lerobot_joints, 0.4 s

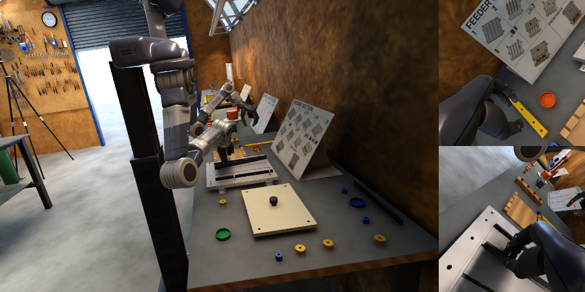R joints -88 -24 34 117 33 -61 -39, 219 30 57, 8 5 -100, -2 100 5, 0, tips 15 39 124, 24 53 125, 7 53 125, -11 43 56, -22 42 51. L joints 79 16 -43 109 40 -94 -42, 399 348 143, 0 0 -100, -94 35 0, 31, tips 15 -23 125, 24 -69 125, 6 -70 126, -10 -41 66, -22 -39 60. Torso joints 714. Base. Camera 190 -1044 519, 1 94 -33, 99 -6 -14
{"right_j1.pos": -87.7, "right_j2.pos": -24.1, "right_j3.pos": 33.8, "right_j4.pos": 116.6, "right_j5.pos": 33.3, "right_j6.pos": -60.8, "right_j7.pos": -39.3, "right_grip.pos": 0, "right_thumb_x.pos": 15.3, "right_thumb_y.pos": 39.0, "right_thumb_z.pos": 123.9, "right_index_x.pos": 23.6, "right_index_y.pos": 53.4, "right_index_z.pos": 125.2, "right_middle_x.pos": 7.0, "right_middle_y.pos": 53.0, "right_middle_z.pos": 125.0, "right_ring_x.pos": -10.5, "right_ring_y.pos": 42.7, "right_ring_z.pos": 56.0, "right_little_x.pos": -22.0, "right_little_y.pos": 41.7, "right_little_z.pos": 50.7, "left_j1.pos": 78.6, "left_j2.pos": 15.8, "left_j3.pos": -43.0, "left_j4.pos": 109.3, "left_j5.pos": 40.3, "left_j6.pos": -94.4, "left_j7.pos": -42.3, "left_grip.pos": 33, "left_thumb_x.pos": 14.7, "left_thumb_y.pos": -23.4, "left_thumb_z.pos": 124.6, "left_index_x.pos": 24.0, "left_index_y.pos": -69.3, "left_index_z.pos": 125.4, "left_middle_x.pos": 5.9, "left_middle_y.pos": -70.0, "left_middle_z.pos": 125.6, "left_ring_x.pos": -10.1, "left_ring_y.pos": -40.5, "left_ring_z.pos": 66.1, "left_little_x.pos": -21.6, "left_little_y.pos": -39.5, "left_little_z.pos": 59.5, "t1.pos": 714.1, "forward.pos": 0.0, "left.pos": 0.0, "turn_left.pos": 0.0}

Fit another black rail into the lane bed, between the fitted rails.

{"right_j1.pos": -87.6, "right_j2.pos": -24.2, "right_j3.pos": 33.2, "right_j4.pos": 116.0, "right_j5.pos": 33.0, "right_j6.pos": -59.9, "right_j7.pos": -39.3, "right_grip.pos": 0, "right_thumb_x.pos": 16.7, "right_thumb_y.pos": 52.8, "right_thumb_z.pos": 118.5, "right_index_x.pos": 22.2, "right_index_y.pos": 47.1, "right_index_z.pos": 122.9, "right_middle_x.pos": 5.7, "right_middle_y.pos": 45.9, "right_middle_z.pos": 121.5, "right_ring_x.pos": -9.9, "right_ring_y.pos": 42.1, "right_ring_z.pos": 55.7, "right_little_x.pos": -21.6, "right_little_y.pos": 41.7, "right_little_z.pos": 50.6, "left_j1.pos": 78.6, "left_j2.pos": 15.8, "left_j3.pos": -43.0, "left_j4.pos": 109.3, "left_j5.pos": 40.3, "left_j6.pos": -94.4, "left_j7.pos": -42.3, "left_grip.pos": 33, "left_thumb_x.pos": 14.5, "left_thumb_y.pos": -23.5, "left_thumb_z.pos": 124.6, "left_index_x.pos": 24.0, "left_index_y.pos": -69.4, "left_index_z.pos": 125.3, "left_middle_x.pos": 5.8, "left_middle_y.pos": -70.1, "left_middle_z.pos": 125.5, "left_ring_x.pos": -10.1, "left_ring_y.pos": -40.6, "left_ring_z.pos": 65.9, "left_little_x.pos": -21.2, "left_little_y.pos": -39.5, "left_little_z.pos": 59.3, "t1.pos": 714.1, "forward.pos": 0.1, "left.pos": 0.0, "turn_left.pos": 0.0}
